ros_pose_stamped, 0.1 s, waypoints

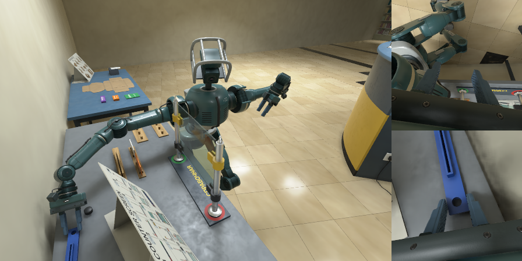R 398 -786 23, 67 -6 -74, -11 -99 -1, 36. L 237 243 211, -16 -40 -90, 94 -35 -1, 56. Base. Camera 996 -573 721, -76 39 -52, 45 89 0
right_pose: {position: {x: 0.3979, y: -0.7858, z: 0.0230}, orientation: {x: 0.931, y: -0.053, z: 0.361, w: 0.014}}
right_gripper: {position: 0.0357}
left_pose: {position: {x: 0.2371, y: 0.2430, z: 0.2110}, orientation: {x: 0.801, y: 0.558, z: -0.182, w: 0.121}}
left_gripper: {position: 0.0562}
base: {forward: 0.0000, left: 0.0000, turn_left: 0.000}

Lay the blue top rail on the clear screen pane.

right_pose: {position: {x: 0.3821, y: -0.7835, z: 0.0422}, orientation: {x: 0.932, y: -0.049, z: 0.358, w: 0.011}}
right_gripper: {position: 0.0258}
left_pose: {position: {x: 0.2370, y: 0.2427, z: 0.2118}, orientation: {x: 0.797, y: 0.563, z: -0.180, w: 0.122}}
base: {forward: -0.0001, left: 0.0001, turn_left: 0.000}
